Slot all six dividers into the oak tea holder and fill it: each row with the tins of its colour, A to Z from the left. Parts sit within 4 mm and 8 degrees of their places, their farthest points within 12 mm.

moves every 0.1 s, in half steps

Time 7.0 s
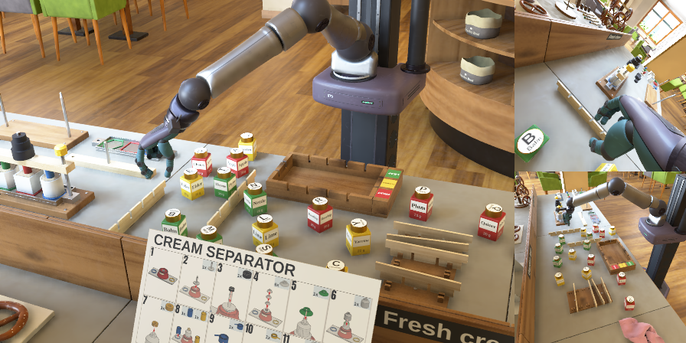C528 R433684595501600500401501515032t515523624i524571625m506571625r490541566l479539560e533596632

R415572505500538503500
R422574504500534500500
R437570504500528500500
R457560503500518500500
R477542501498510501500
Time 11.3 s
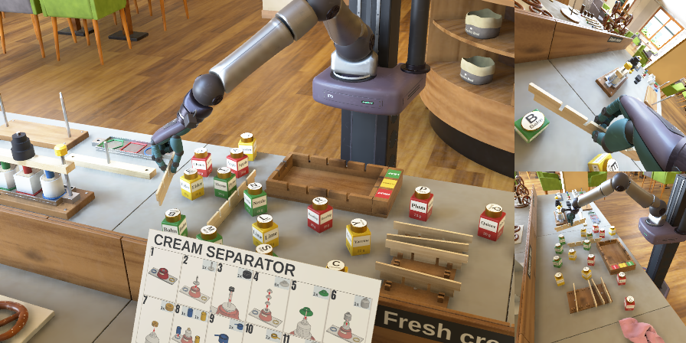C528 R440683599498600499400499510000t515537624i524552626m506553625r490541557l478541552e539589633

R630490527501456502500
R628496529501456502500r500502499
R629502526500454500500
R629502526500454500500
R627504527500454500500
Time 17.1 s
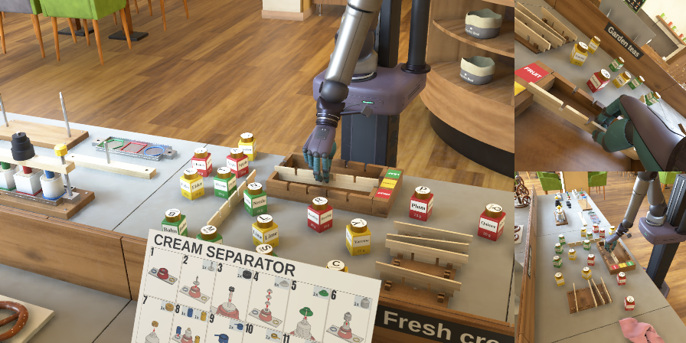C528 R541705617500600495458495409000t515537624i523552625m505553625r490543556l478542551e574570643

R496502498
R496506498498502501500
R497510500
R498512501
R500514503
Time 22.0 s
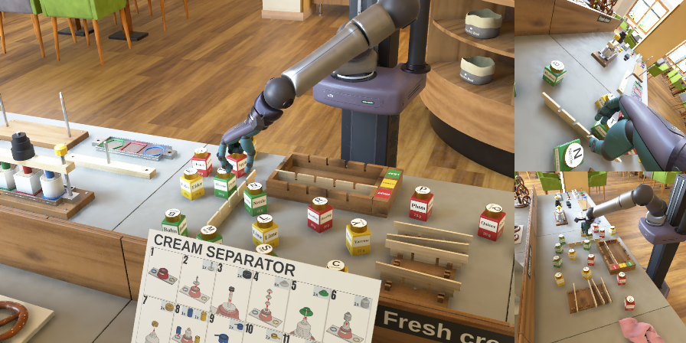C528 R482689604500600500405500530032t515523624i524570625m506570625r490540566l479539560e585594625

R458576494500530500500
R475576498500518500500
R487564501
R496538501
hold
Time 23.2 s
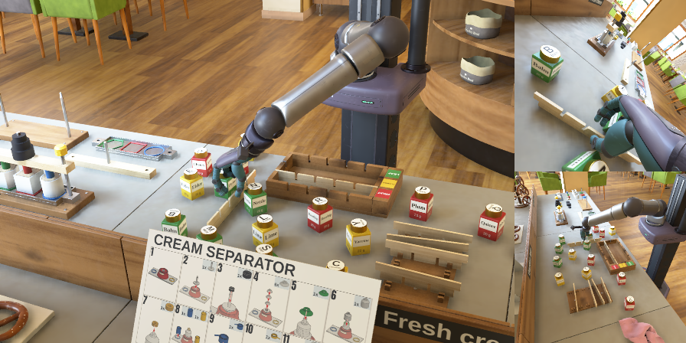C528 R478705603500600500409500540023t515528624i524567625m506566625r490540566l479539560e578610617

R500536500i500497500m500496500
R498530501t500504500i500497500m500496500
R498520501t500504500i500497500m500496500
R500510503i500497500m500496500
Rt500504500i500497500m500496500
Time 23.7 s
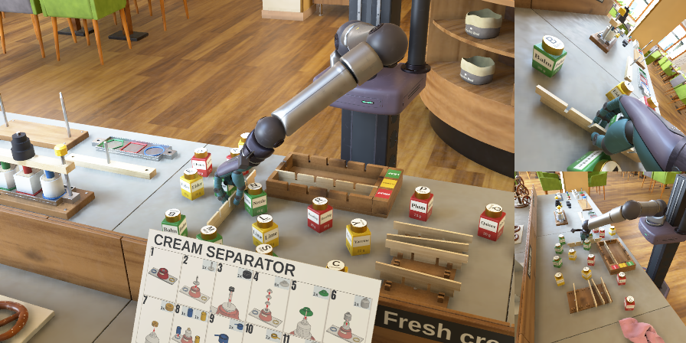C528 R478711603500600500409500540012t515533624i524562625m506559625r490540566l479539560e577613616

Rt500504500i500497500m500495500
Rt500504500i500497500m500495500
Rt500504500i500496500m500495500
Rt500504500i500502500m500495500
Rt500503499i500501500m500499499
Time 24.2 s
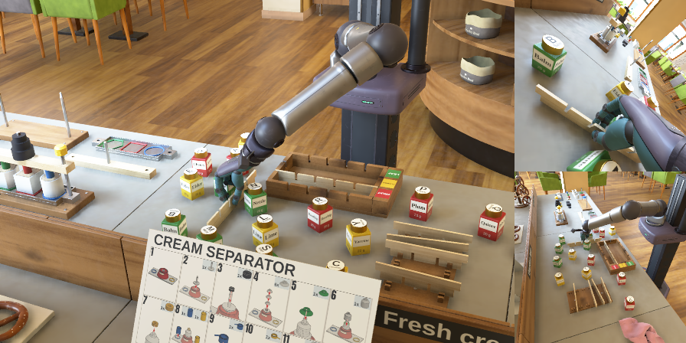C528 R478711603500600500409500540005t515537625i524559625m506554626r490540566l479539560e577613616

R498498501t500507497i499499499m500497497r500500498l500500498
R498494501t501511496i499495499m499495497r500500497l501500497
R500484503t501509497m499495497r500500497
R500464503i500495499m500495498r500500497l501501497
R503444503499498498500t500508497r500500497
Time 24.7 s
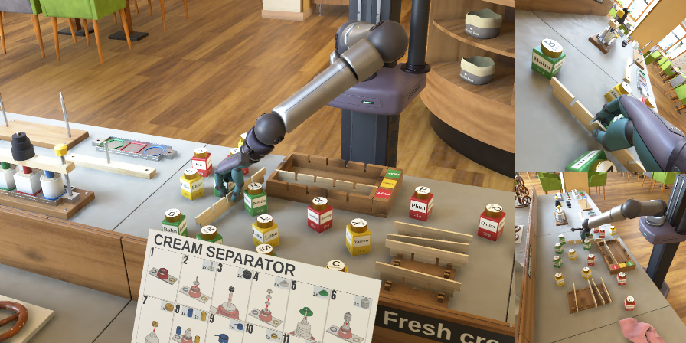C528 R478707603500600500409500540001t516540624i524558625m506554625r490540562l479540556e578612616

R507418505500494500500r500500497l500500498
R516398510500488500500m499494497r500500497l500500498
R532396515498480501500
R545404519498472501500r500501498l500501498
R558426524500464500500
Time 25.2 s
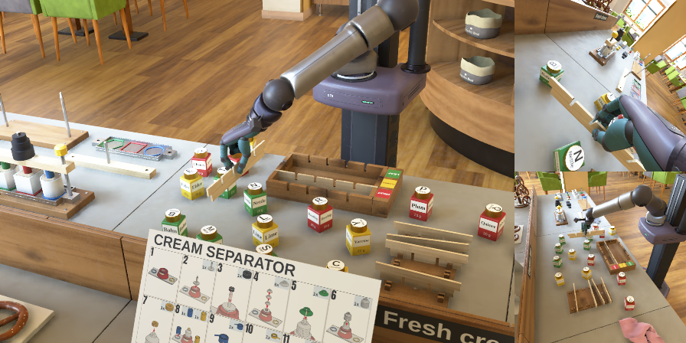C528 R484687605500600500404500528001t516539624i524557625m506554625r490541558l479540553e584595624

R565442526501458502500
R569458527501456502500m500495498r500501498l500501499
R570470529498454501500
R572480531498454501500
R572488531498454501500r499502499l500500499
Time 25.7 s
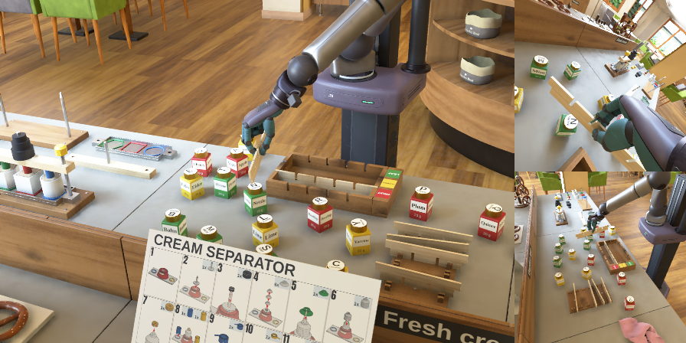C528 R499679611498600499400498494001t516539624i524557625m507554625r490542556l478542551e593576641

R573492529500454500500
R573496529500454500500
R573500529500452500500
R573504529500452503500
R573506529498452501500
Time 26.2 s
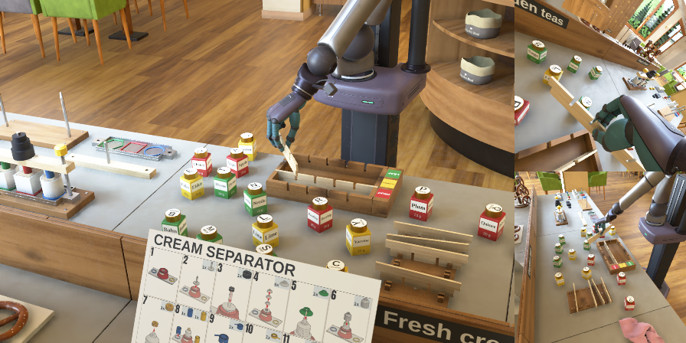C528 R516679617498600499409497459001t516539624i524557625m507554625r490543556l478542551e592563658

R573508529498454501500
R572510531498454501500
R572512531498454501500
R573514529500454500500
R572516528500454500500
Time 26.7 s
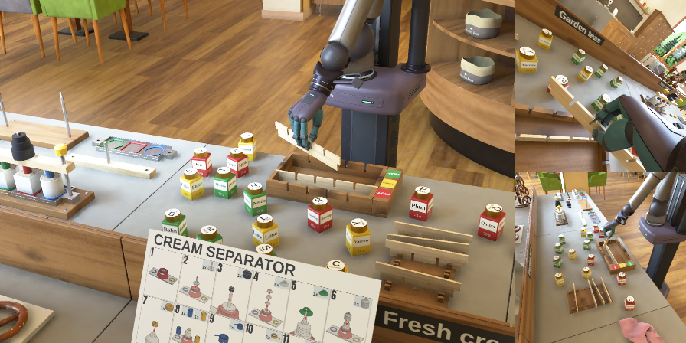C528 R532682622497600497429496430001t516539624i524557625m507554625r490543556l478542551e587555671

R570522529500454500500
R569528527498454501500
R565538526498458501500
R558546524500462500500
R543550519500474500500t499508497i499496498
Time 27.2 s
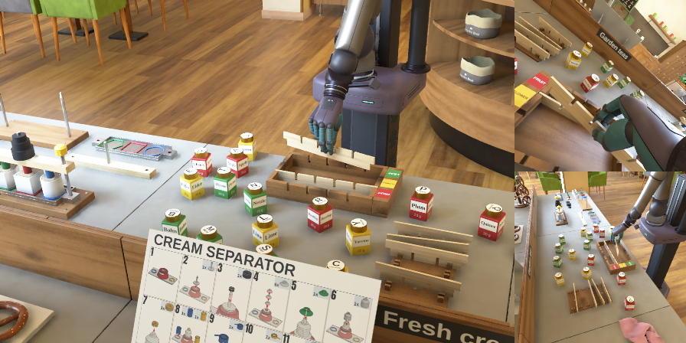C528 R546689628497600496455495411001t516539624i524557625m507554625r490543556l478542551e583556669

R525548513502484499500
R511532506
hold
R500502503499500498500
hold
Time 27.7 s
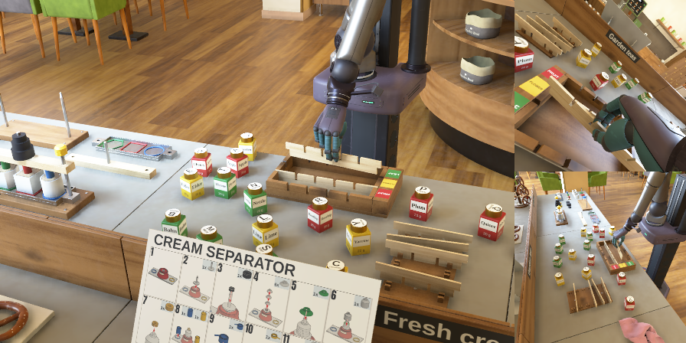C528 R549695629497600496460495409001t516539623i523557624m507554625r490543556l478542551e585561658

hold
R500500503498494501500
R500502503498486504500
R498504504498482507500
R498506504498482507500
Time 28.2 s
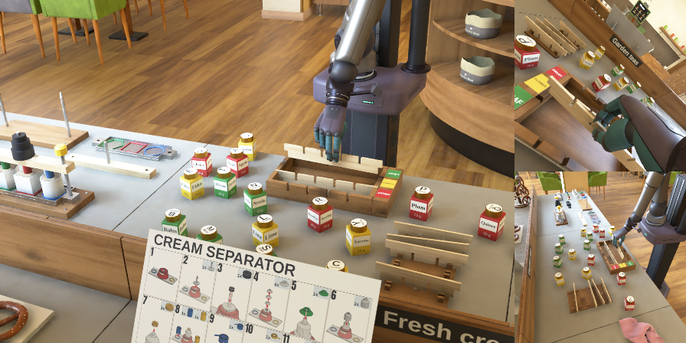C528 R548695629495600495467494406001t516539623i523557624m507554625r490543556l478542551e584562656

R500508503500482506500
R500512503498482504500
R500516503
R500522503498494501500
R500526503
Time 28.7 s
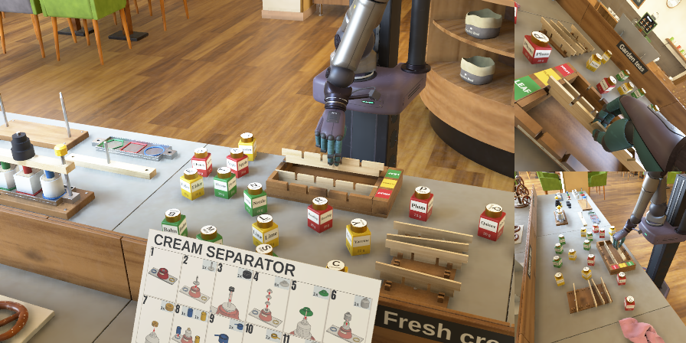C528 R549699629493600494476492403001t516539623i523557624m507554625r490543556l478542551e583567649

R500528503
R498524501
R498520501
R498516501
R500512503e508522482
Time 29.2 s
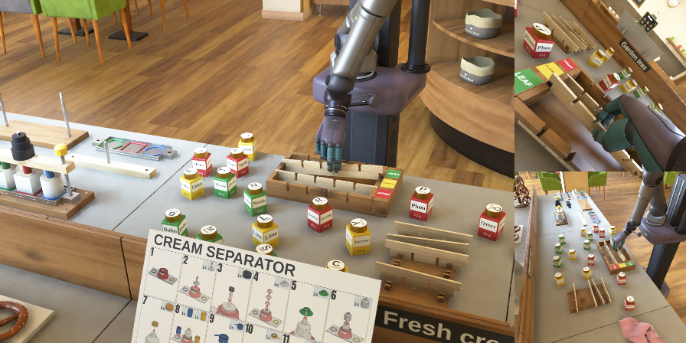C528 R548704629493600494476492403001t515539623i523556624m507553625r490543556l478542551e584574640

R500506503
Rt500508498i499497500m499494497
hold
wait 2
Rt501511496i500496498m500493496
Rt501516494i499493497m500491495
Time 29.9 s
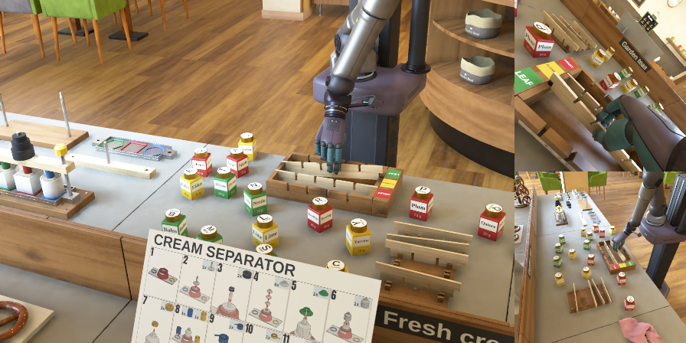C528 R549704629493600493476492403001t515539624i523556625m506553625r490543556l478542551e585575639

Rm499490495
R497500503t501517494
R494500505
R494502505
R494506505
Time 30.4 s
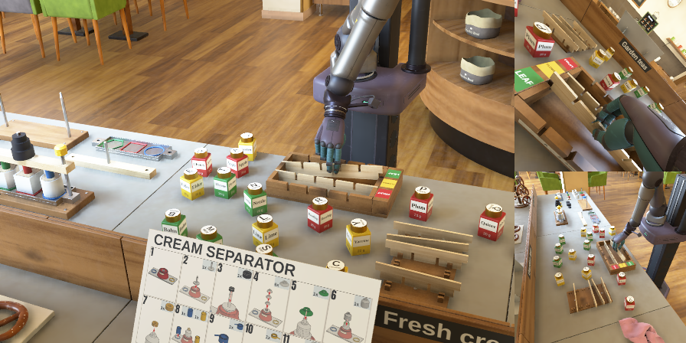C528 R548704629493600493476492403000t515540624i523556624m505553625r490543556l478542551e584576639

R495510504
R498512501
R500512503
R500514503
R498514501
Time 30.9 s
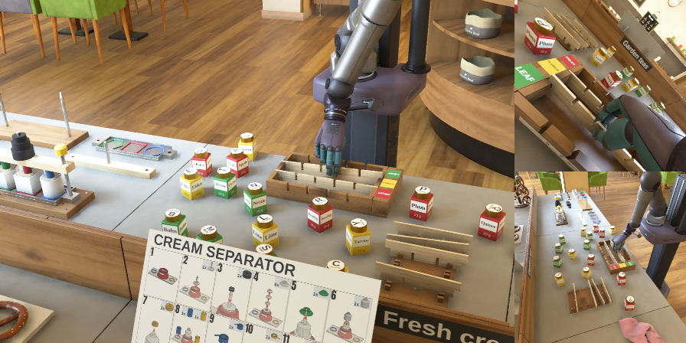C528 R548707629493600494476492403000t516540624i523557625m505553625r490543556l478542551e584579635

R498516501
R498514501
R498510501
hold
R498498501
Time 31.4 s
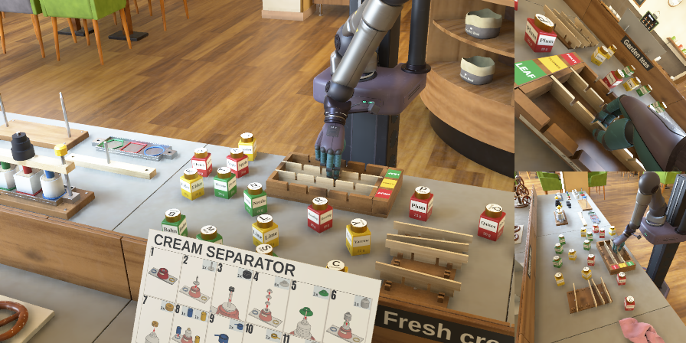C528 R548709629493600493476492403000t516540624i523556624m505553625r490543556l478542551e584582633

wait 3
Rt500516494i499492497
hold
Rt500510496i499495498m500493496
Rt500503499i500499499m500498499
R498498504t500499500i500502500m500502500
R498496504t500497500i500504500m500504500
R498494504t500493500i500507500m500508500r500499501l500500501
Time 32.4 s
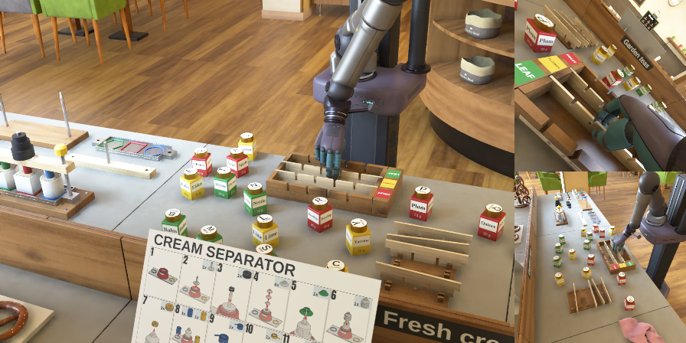C528 R548708629493600494476492403004t516538624i523559624m505556625r490543556l478542551e584581634

R498494501t499485500i500514501m500516500r500498504l500499504
R498494501i500509501m500513500l501497504
R500494500t500492500r500499506l501499504
R501490502m501501500l500500503
R500484503m501500500r500500504l500500503
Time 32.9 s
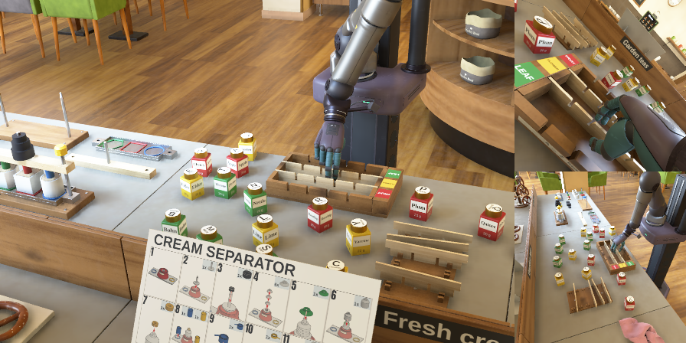C528 R548707629493600494476492403032t515524624i523570625m506571625r490541561l478540556e584579635

R500472500
R501458492500502500500r500500502l501500502
R507446475
R517442443502504499500l501500501
R523444411502506499500r500499501
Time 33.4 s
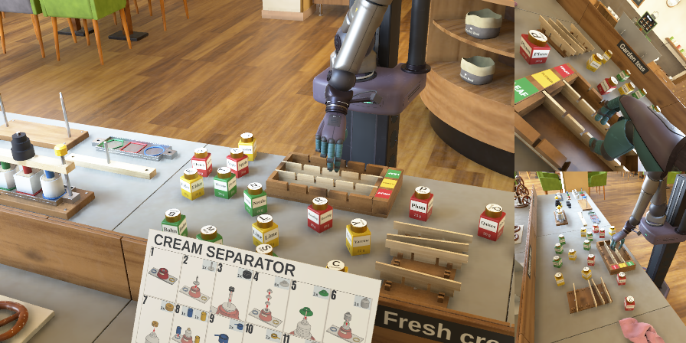C528 R549698625493600494475492404032t515523624i523570625m506570625r490541565l479539559e585566650

R531454386502506499500
R533464376502508499500
R534474372502508496500
R536480371502508496500
R534486372500508497500
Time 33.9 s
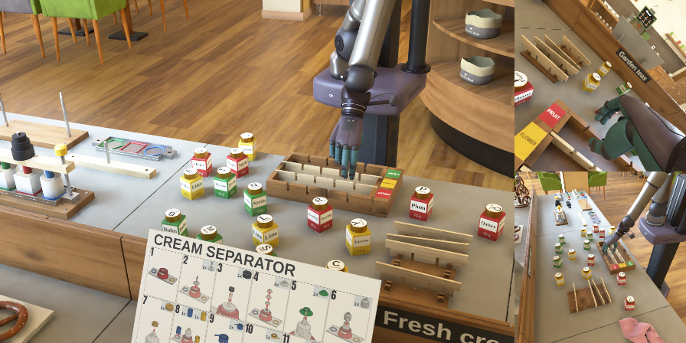C528 R557691598495600496469495405032t515523624i523570625m506570625r490540566l479539559e589562658

R534490372502506499500
R536492371502506499500
R533492370500508497500
R533494370500508497500
R533496370500508497500
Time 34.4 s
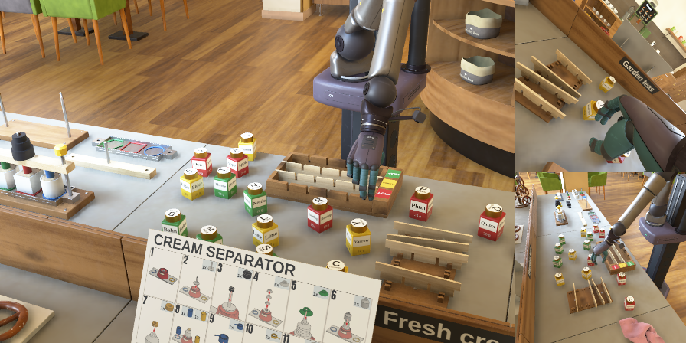C528 R564689569496600498464497407032t515523624i523570625m506570625r490540566l479539559e594570648

R534498372500508497500
R534500372500508497500
R534502372500506497500
R533506370500506497500e502578435
R533510370500508497500e498588433
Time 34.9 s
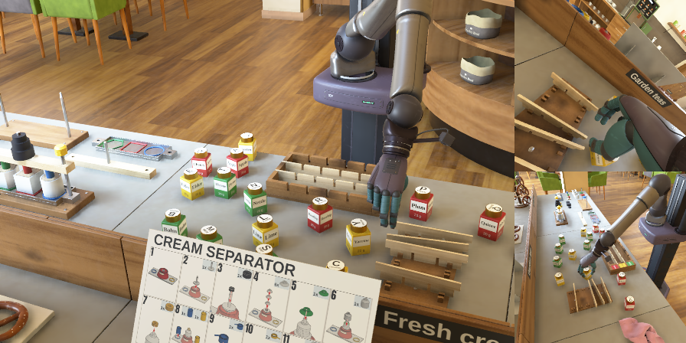C528 R572690540498600500459499409032t515523624i523570625m506570625r490540566l479539559e597584635

R534518375499508498500
R531528383499506498500
R528538401499506498500
R518544432
R511540461
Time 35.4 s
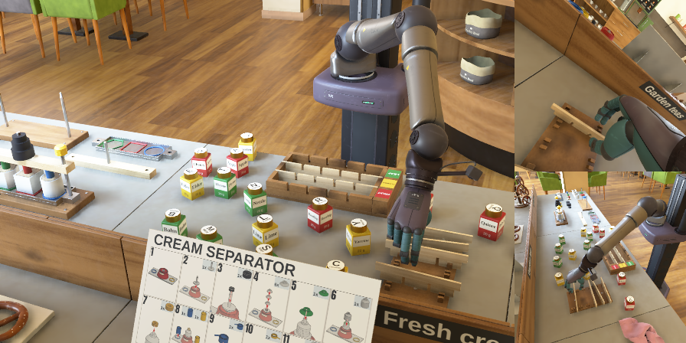C528 R578696517499600501454500411032t515523624i523570625m506570625r490540566l479539559e595607621

R504526486
hold
hold
hold
R503510500t500505500i501495500m500495500
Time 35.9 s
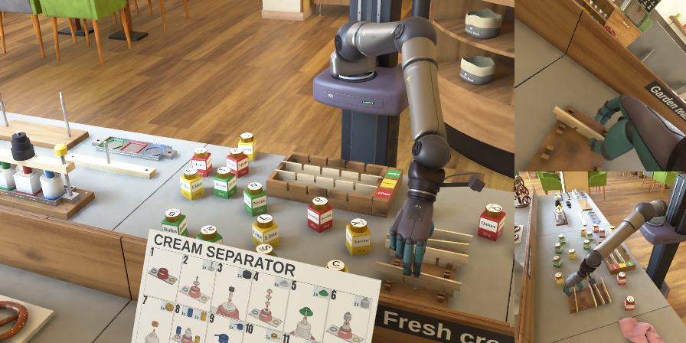C528 R579701513500600500454500411032t515523624i523570625m506570625r490540566l479539559e595611620

R504522499
R504534502500498497500i500495500m500495500
R501534502t500504500i500495500m500495500
R500528503i500495500m500495500
R500520503500500500500t500504500i500495500m500495500
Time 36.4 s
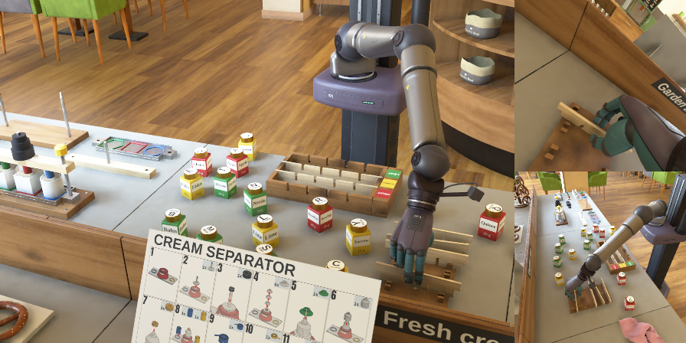C528 R580707513501600500455501411017t516530624i524562625m506562625r490540566l479539559e594616619

Rt499504500i500495500m500495500
R500504503t499504500i500495500m500495500
Rt500504500i500494500m500495500
Rt500504500i500494500m500495500
Rt500504500i500495500m500495500
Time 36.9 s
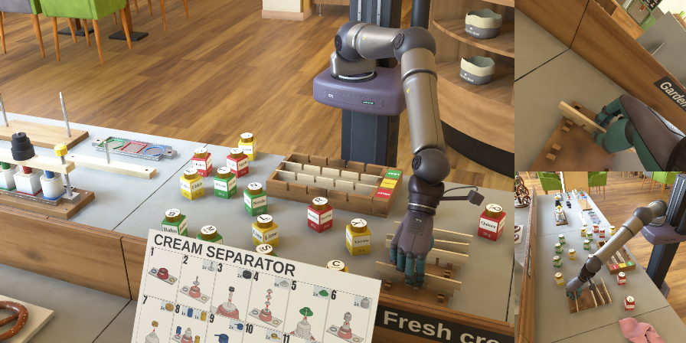C528 R580709513501600500454501411004t515535624i524554626m507554625r490540566l479539559e595617618

Rt500501500i499498500m500499500
R500496503t501505498i499497498m500499498r500500499
Rt501510496i498495497m499497497r500500497l500500498
R500490503t501512496m499495498
R497482503m499495498r500500497l501500497
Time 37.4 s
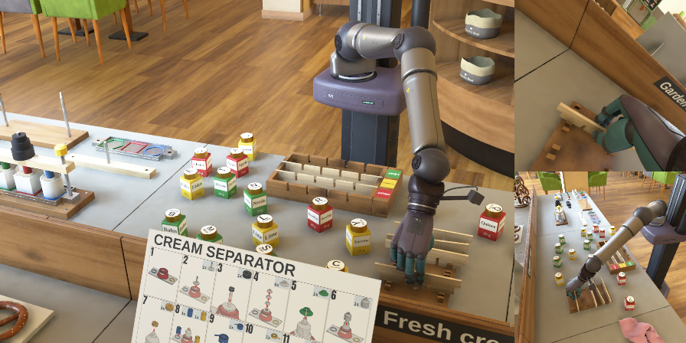C528 R580709513501600500454501411001t515537624i524552625m506554625r490540564l479539558e595617618

R498466504t502510497i499495498r500500497
R498448507i499494498l501501498
R497428521498492501500r500500497l500500498
R493418538498482501500
R487424564498470501500t501510497r500501497l500500498
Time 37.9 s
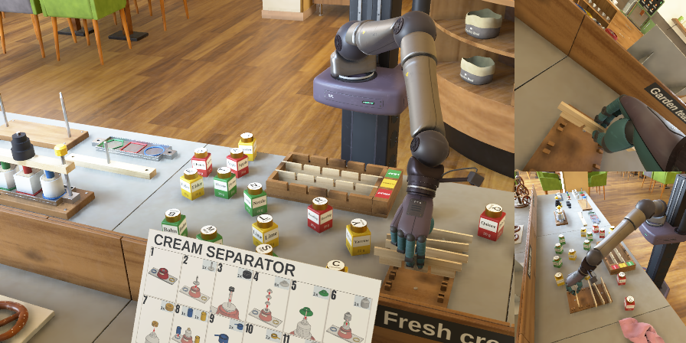C528 R579697516500600500458500409001t515537624i524552625m506553625r490540560l479540554e594605622

R483438584499462498500
R483454597499458498500
R484466601499456498500r500501498l500501498
R484474604500454500500
R484480604499454498500
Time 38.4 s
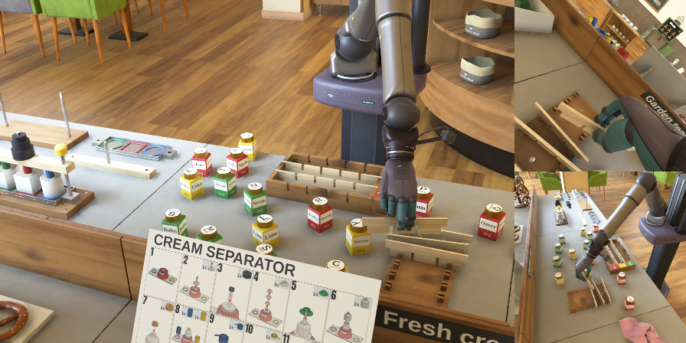C528 R576687535501600499488499401001t515537624i524552625m506553625r490541557l478541551e579581633

R481482604499452498500r500502499l500501499
R483486602497452500500
R481488604497452500500
R483490605499452498500
R481492604499454498500
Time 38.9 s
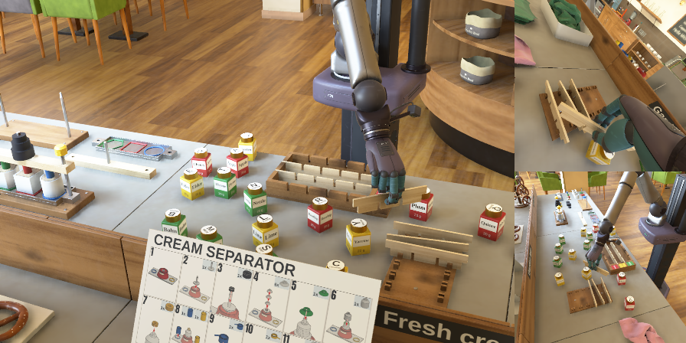C528 R572685558501600497524497403001t515537624i524552625m506553625r490543556l478542550e549571646

R481494604499454498500
R481496604499454498500
R480498602500452497500
R480500602500452497500
R480502602500452497500
